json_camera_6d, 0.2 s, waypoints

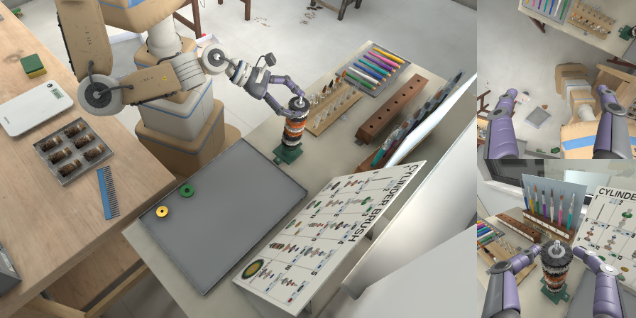R 153 -144 795, 89 39 23, -22 81 -54, 53, tips 0 -34 146, 0 35 147. L 195 -684 844, -1 55 84, -37 78 -51, 126, tips 0 75 146, 0 -74 147. Base. Camera 804, 1 -55 -83
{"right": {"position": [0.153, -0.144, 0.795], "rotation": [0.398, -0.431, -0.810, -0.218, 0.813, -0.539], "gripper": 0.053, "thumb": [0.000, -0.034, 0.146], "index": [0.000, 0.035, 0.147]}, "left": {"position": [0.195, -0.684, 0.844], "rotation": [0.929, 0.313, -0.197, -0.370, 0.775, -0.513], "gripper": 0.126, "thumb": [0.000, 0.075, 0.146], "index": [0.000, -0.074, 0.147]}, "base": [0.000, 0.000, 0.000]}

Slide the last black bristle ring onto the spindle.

{"right": {"position": [0.152, -0.144, 0.795], "rotation": [0.398, -0.431, -0.810, -0.219, 0.813, -0.540], "gripper": 0.059, "thumb": [0.000, -0.038, 0.146], "index": [0.000, 0.039, 0.147]}, "left": {"position": [0.195, -0.684, 0.844], "rotation": [0.929, 0.312, -0.198, -0.370, 0.775, -0.513], "gripper": 0.126, "thumb": [0.000, 0.075, 0.146], "index": [0.000, -0.074, 0.147]}, "base": [0.000, 0.000, 0.000]}
